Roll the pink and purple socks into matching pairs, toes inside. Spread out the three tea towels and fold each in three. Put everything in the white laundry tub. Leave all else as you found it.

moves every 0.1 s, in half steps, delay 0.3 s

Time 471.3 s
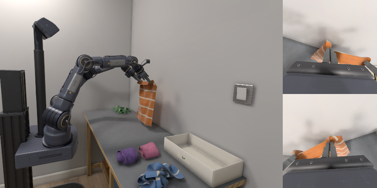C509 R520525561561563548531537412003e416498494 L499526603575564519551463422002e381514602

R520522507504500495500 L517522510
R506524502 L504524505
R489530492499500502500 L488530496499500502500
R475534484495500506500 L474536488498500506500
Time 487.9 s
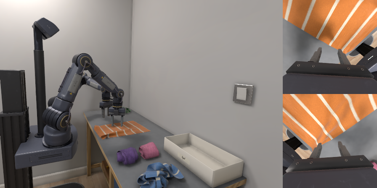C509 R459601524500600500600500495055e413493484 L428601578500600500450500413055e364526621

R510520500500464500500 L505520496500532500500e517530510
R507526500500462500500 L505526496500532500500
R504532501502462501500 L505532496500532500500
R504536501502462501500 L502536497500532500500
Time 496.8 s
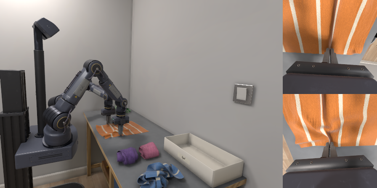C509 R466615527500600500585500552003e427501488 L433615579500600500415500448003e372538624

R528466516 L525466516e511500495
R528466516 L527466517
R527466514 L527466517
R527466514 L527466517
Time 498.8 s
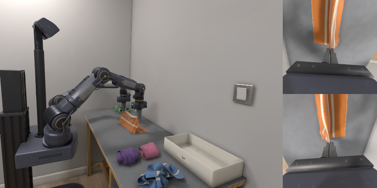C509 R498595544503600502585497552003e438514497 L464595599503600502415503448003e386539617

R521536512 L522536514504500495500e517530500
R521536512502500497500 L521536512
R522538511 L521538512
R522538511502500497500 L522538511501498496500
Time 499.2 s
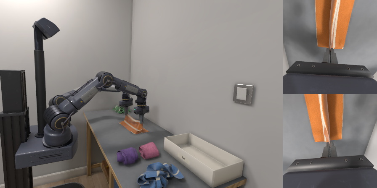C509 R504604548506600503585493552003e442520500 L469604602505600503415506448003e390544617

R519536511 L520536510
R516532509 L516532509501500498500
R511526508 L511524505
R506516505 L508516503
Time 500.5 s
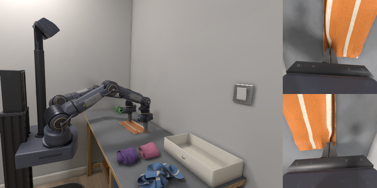C509 R511618552508600505585491552003e448533505 L477618607508600504415509448003e395552615

R508496503500500500540 L506496505500500500540
R500498500500500500540 L501498498500500500527
R498498499501500498540 L500498497
R498498499501500498540
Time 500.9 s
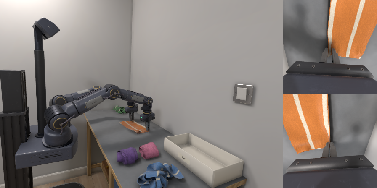C509 R516617555507600504585492552003e450539506 L481617610507600504415508448027e398554612

R498498499500500500539 L498498499
hold
hold
hold
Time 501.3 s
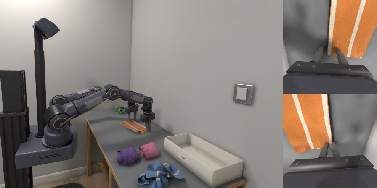C509 R516617555507600505585491552028e450539506 L481617610507600504415508448047e399554612

hold
hold
R503492500502500497500 L506492502501500498500
R506482502503498492500 L509482504503502500500
R501464498 L503464500e504492491
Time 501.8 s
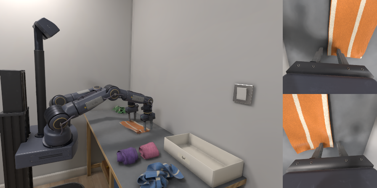C509 R516617555507600504585492552046e450539506 L481617610507600504415508448047e399554612

R489450495501500498500 L491450496e496484499
R477464488 L480464490499500502500
R470484483498500503500e485472497 L473484486
R464498479495500506500e486478499 L465498480498500503500
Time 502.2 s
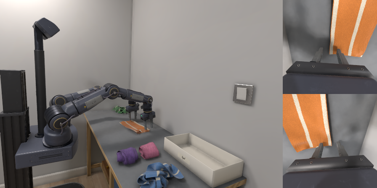C509 R516612555510599506584488552046e448533505 L482612610507600505415509449047e399551611

R458500477497500508500 L457498474496500505500
R451500472497500508500 L449500468496500505500
R445500467495500506500 L445500463496500505500
R437502464495500506500 L440502459496498505500e468490521
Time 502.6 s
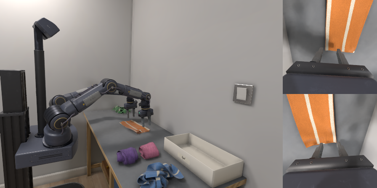C509 R508609551507600504585492552046e445526503 L475609606505600503414506449047e394548615

R440502464495500506500 L440502459496500505500e469492519
R452502470 L450502466e475492514
R465502477498500503500 L463502476498500503500e484494508
R481500489 L479500488e495500504
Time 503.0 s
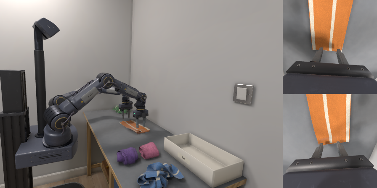C509 R497610544502600501585497552046e439516499 L464609599502600501415502448047e386545619

R494498495
hold
hold
R508508506502498501500 L500508500502498501500
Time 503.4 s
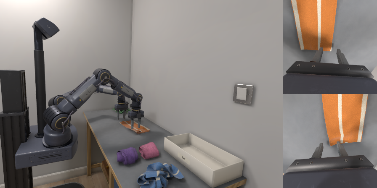C509 R491610541501600500585500552046e437513497 L457610595500600500414500448047e383544621

R515518511502494501500 L503518502
R513524509500494500500 L503524502500498500500
R508524506500494500500 L502524501500498500500
R503526502 L500526500
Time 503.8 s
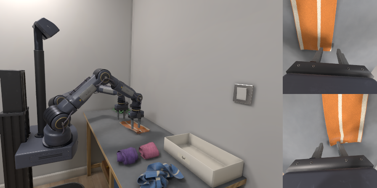C509 R492611542500600500585500553046e439516498 L458611595500600500415500447047e384545621

R500526500 L500526497
R498516499 L498514499
hold
L498498499
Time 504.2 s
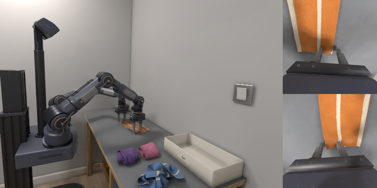C509 R494617543500600500583500556046e442519500 L458617595500600500415500447047e385548621

hold
L498500499
R500500497 L498502499
R500504497 L498504499
R498506499 L498504499
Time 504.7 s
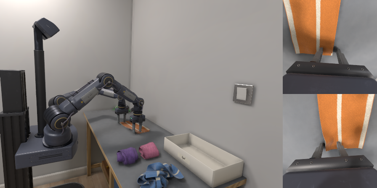C509 R494619543500600500583500556046e442520500 L458619595500600500415500447047e385548621

R498506499 L498504499
L498504499
L498504499
hold
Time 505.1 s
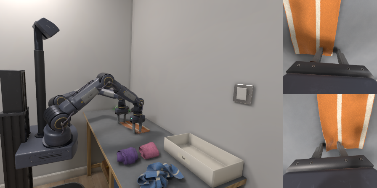C509 R494619543500600500583500556046e442520500 L458619595500600501415500447047e385548621

hold
R498506499500500500460 L498504499500500500460
R498504499500500500460 L498504499500500500460
R498504499499500502460 L498504499499500502460
R497504498499500502461
L495504496499500502464
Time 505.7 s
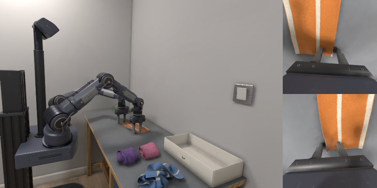C509 R494619543501600501583499556039e442520500 L458619595501600501415501447047e385548621

R498506496
R501506498
L497508500
L497506500
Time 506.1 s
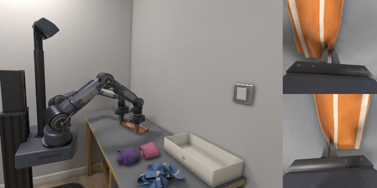C509 R494619543500600500583500556003e442520500 L458619595501600501415501447003e385548621

R501504498
hold
hold
L497504500
hold
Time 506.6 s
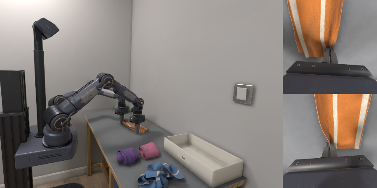C509 R494619543500600500583500556003e442520500 L458619595500600500415501447003e385548621

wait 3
L497506500
hold
hold
R503496500 L498498503
R506486502 L501488506
R509472504 L506474509
R511458505 L510460510
R517452507 L515452511
R520450510 L518450513
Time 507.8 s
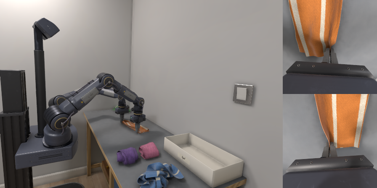C509 R495616544500600500583500556003e442520500 L459616596500600500415500447003e385547620

R525452510502502497500 L524452515501500498500
R529454511505502494500 L525454516502500497500e514494488
R532454511504502491500 L527454517504500495500
R533454512504502491500 L530456519506502495500
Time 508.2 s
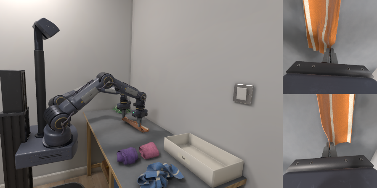C509 R500606546501600501583499556003e442519499 L464606599501600500415501447003e387543618

R532456511504504491500 L532456518506502495500
R530456509504504491500 L530454517505502494500
R524456505503504492500 L525454516505502494500
R519454501505504494500 L524454515506502495500
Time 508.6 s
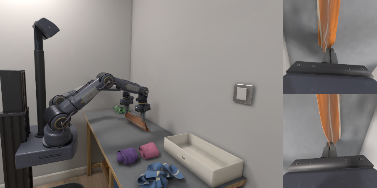C509 R507596550507600505583492554003e442519499 L471596603505600502415505448003e391540614

R517450497504506491500 L526452512507502493500
R515450496504506491500 L526452509507504490500e516492482
R516448495503506492500 L524448508507506490500e514492481
R515450493503506492500 L524448505506504492500e516490477
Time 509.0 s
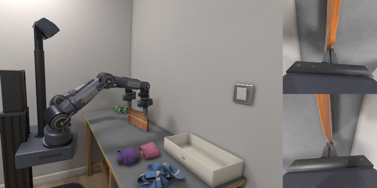C509 R511586551512599508585486551003e442518499 L477586605509599505415511449003e394537610

R516448492503506492500 L525446503506504492500
R513446489503506492500 L524448500507504490500
R512450487503506492500 L522452496507504490500
R511454488503506492500 L518456496506504492500
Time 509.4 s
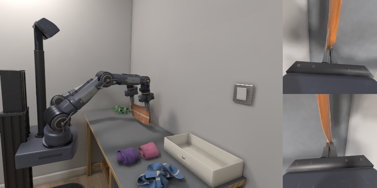C509 R514575551517598510586480548003e441516498 L483575606516598508414518453003e397535605

R507466490502506494500 L514466498
R503476492 L508476499504502498500
R501486496 L503488500504502498500
hold
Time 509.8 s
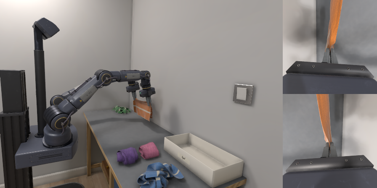C509 R516566549522597512587475543003e439514496 L487566606522597510414524456003e399532600

hold
hold
hold
hold
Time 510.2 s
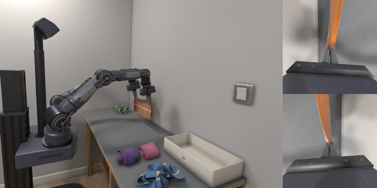C509 R517564549523597512587475543003e439514496 L488565606522597511413525457003e400531599

hold
hold
hold
hold
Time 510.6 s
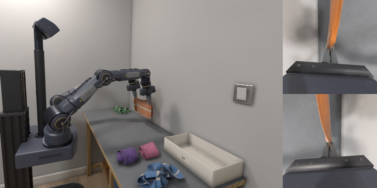C509 R517564549523597512587475543003e439514496 L488565606523597511413525457003e400531599

hold
hold
hold
hold
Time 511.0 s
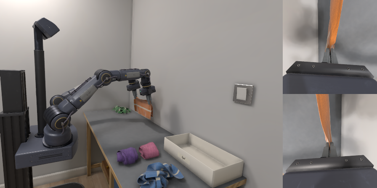C509 R517564549523597512587475543003e439514496 L488565606523597511413525457003e400531599

hold
hold
hold
hold
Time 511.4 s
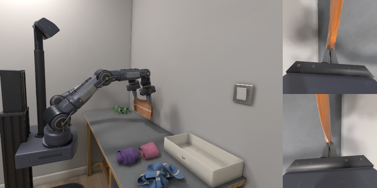C509 R517564549523597512587475543003e439514496 L488565606523597511413525457003e400531599

hold
hold
hold
hold
hold
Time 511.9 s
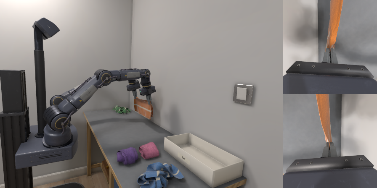C509 R517564549523597512587475543003e439514496 L488565606523597511413525457003e400531599

B500499500
B500495500
B500489500
B500481500
B500473500
B500465501
